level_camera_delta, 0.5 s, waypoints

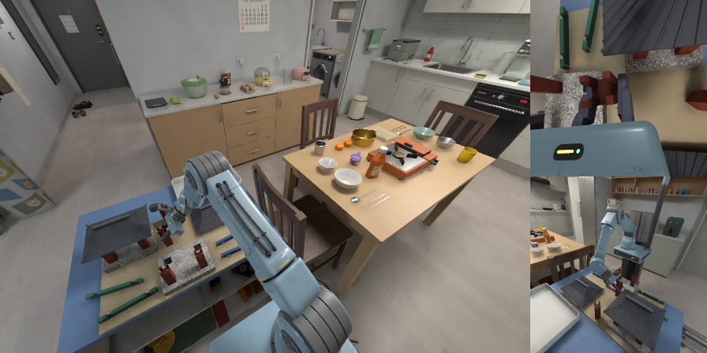R -419 688 460, -66 58 -47, -58 -1 81, 27. Base. Camera 809, 0 65 76, 100 0 0

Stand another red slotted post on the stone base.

R517498432499510499473 B500500500
